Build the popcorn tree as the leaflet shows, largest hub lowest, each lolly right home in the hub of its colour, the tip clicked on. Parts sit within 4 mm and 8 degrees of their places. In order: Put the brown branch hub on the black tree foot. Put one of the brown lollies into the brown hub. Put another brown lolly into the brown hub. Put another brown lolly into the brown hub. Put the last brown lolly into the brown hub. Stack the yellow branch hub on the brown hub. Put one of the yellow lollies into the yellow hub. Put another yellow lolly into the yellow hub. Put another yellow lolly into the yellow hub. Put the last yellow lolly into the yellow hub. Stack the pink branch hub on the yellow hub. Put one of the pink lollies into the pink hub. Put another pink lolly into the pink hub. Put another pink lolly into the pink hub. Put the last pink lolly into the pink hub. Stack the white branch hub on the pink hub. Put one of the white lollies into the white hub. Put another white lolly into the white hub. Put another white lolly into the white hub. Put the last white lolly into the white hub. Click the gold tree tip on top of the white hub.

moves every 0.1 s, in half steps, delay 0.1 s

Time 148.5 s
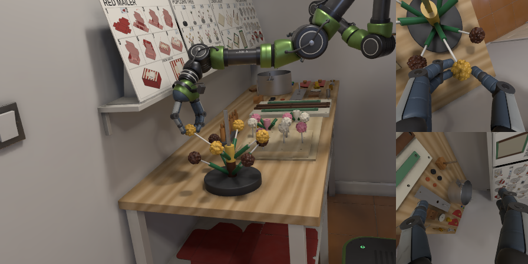C518 R622556741454552572473414544126t500425646i512574647m488574647e684554645 L488587530499595470423481440031t500525645i512477646m488476646e588533545

hold
hold
L500494500
L494488502
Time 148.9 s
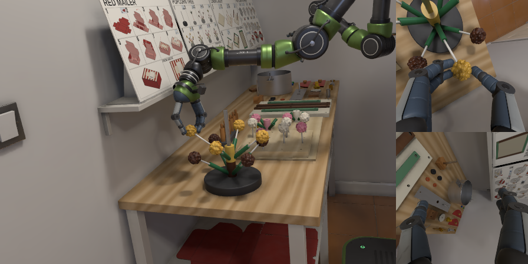C518 R622556741454552572473414544126t500425646i512574647m488574647e684554645 L489588530499595470423481440031t500525645i512478646m488477646e589533545

L491486504
Lt500489497i500508498m500508499
hold
L500496500
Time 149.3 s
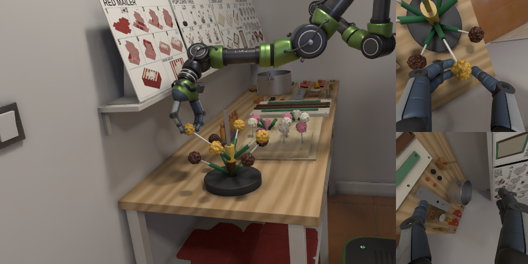C518 R622556741454552572473414544126t500425646i512574647m488574647e684554645 L487586530499595470423481440031t500525645i512478646m488477646e587532546

hold
hold
hold
hold
L503498501
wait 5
L507498503499502503500
L510498505499504506500
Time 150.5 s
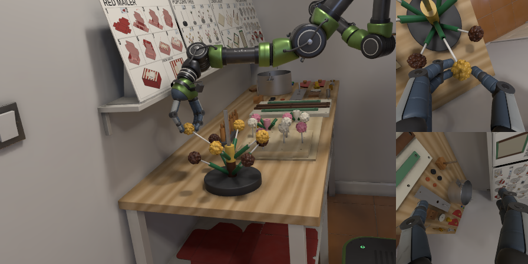C518 R622556741454552572473414544126t500425646i512574647m488574647e684554645 L487586530499595470423481440031t500525645i512477646m488476647e587532546

L512498504499506506500
L510500501
L508502497
L506506498
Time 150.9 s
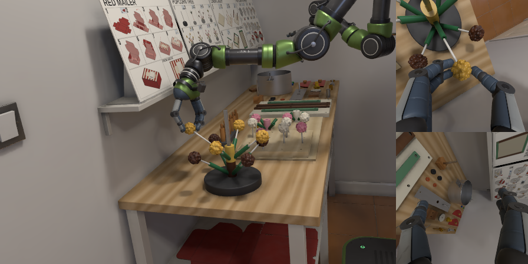C518 R622556741454552572473414544126t500425646i512574647m488574647e684554645 L488586531496595470422478442031t500525645i512477646m488476647e590534546

L505506497
hold
L506504498
L508502497
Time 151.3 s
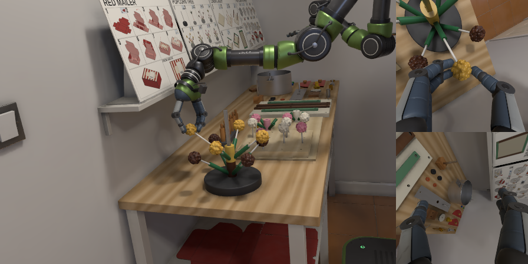C518 R622556741454552572473414544126t500425646i512574647m488574647e684554645 L489587531496595470422478442031t500525645i512477646m488476647e590535546

L508502497
hold
hold
L500498500
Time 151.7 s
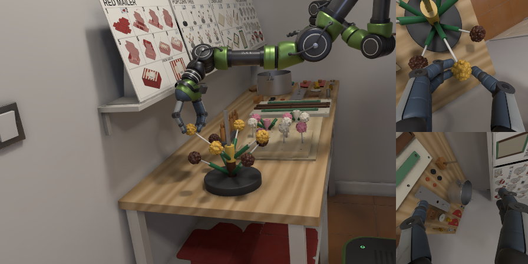C518 R622556741454552572473414544126t500425646i512574647m488574647e684554645 L489587531496595470422478442030t500525645i512478646m488477647e591535545

L496494500
L494492502
L494490502i500507498m500509497
L497492502
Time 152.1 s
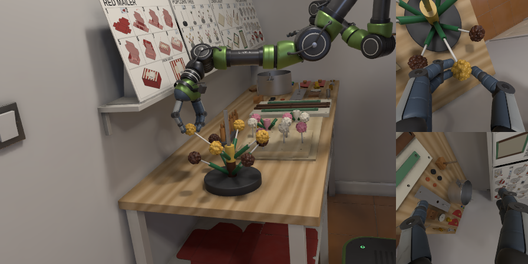C518 R622556741454552572473414544126t500425646i512574647m488574647e684554645 L488586531496595470422478442031t500525645i512478646m488477647e590534546

hold
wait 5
L503498498499500498500
L503500498
L505500497
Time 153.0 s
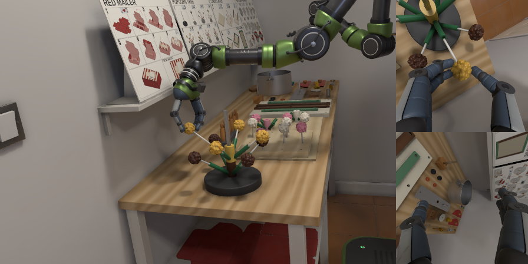C518 R622556741454552572473414544126t500425646i512574647m488574647e684554645 L488586531496595470422478442031t500525645i512478646m488477646e589534546

L505502497
L505502497
L505504497
L506506498
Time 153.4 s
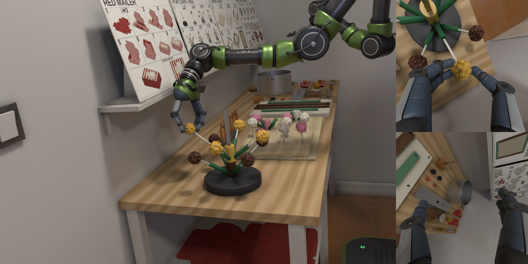C518 R622556741454552572473414544126t500425646i512574647m488574647e684554645 L488586531497595469421479442031t500525645i512478646m488477646e589534546

L506506498
L508504497
L508502497
hold
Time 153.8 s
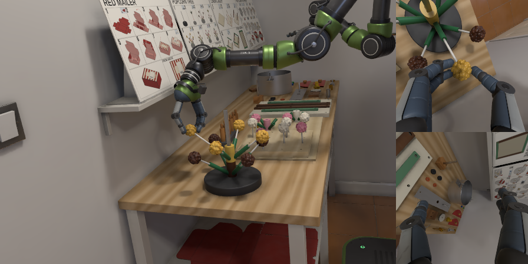C518 R622556741454552572473414544126t500425646i512574647m488574647e684554645 L489587531497595469421479442031t500525645i512478646m488477646e590534546

hold
hold
hold
L509504496
L517510494
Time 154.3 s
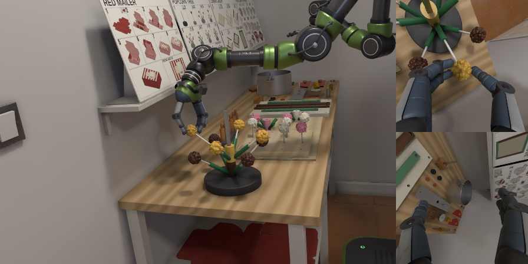C518 R622556741454552572473414544126t500425646i512574647m488574647e684554645 L489588530497595469421479442031t500525645i512478646m488477646e591535545

L524516489
L526518488
L526518488
L521516491
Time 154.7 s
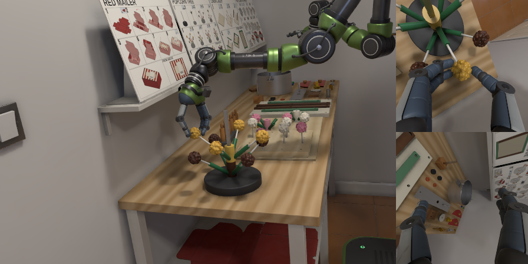C518 R622556741454552572473414544126t500425646i512574647m488574647e684554645 L492590529497595469421479442031t500525645i512478646m488477646e593537545

L516510495
hold
hold
hold
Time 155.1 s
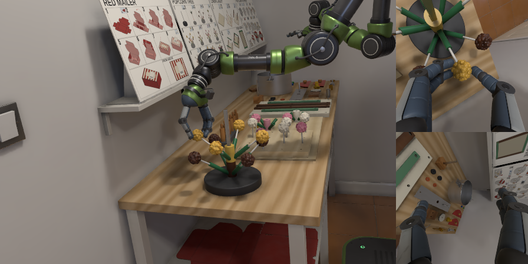C518 R622556741454552572473414544126t500425646i512574647m488574647e684554645 L494591528496595469421478442030t500525645i512478646m488477646e595538544

hold
L505500497t500494498i500503499m500504499
L503500498t500501500i500500501m500500501
L502500499t500501500i500498500m500498500
Lt500502500i500497500m500497500
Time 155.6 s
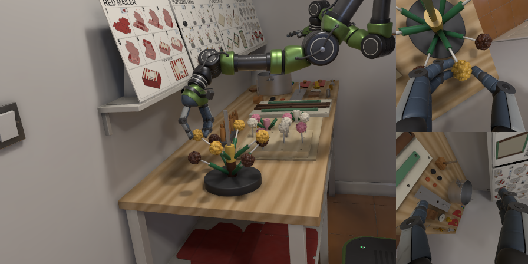C518 R622556741454552572473414544126t500425646i512574647m488574647e684554645 L494591528497595469421478442032t500526645i512478646m488477646e596538544

Lt500503500i500496500m500496500
Lt500507500i500493500m500493500
Li500493500
Lt500503500m500496500
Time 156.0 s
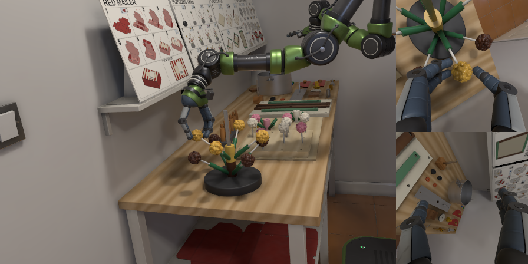C518 R622556741454552572473414544126t500425646i512574647m488574647e684554645 L494592528497595469421479442040t500530646i512473646m488472647e595538544

Lt500501500
hold
L503494501
L506474506
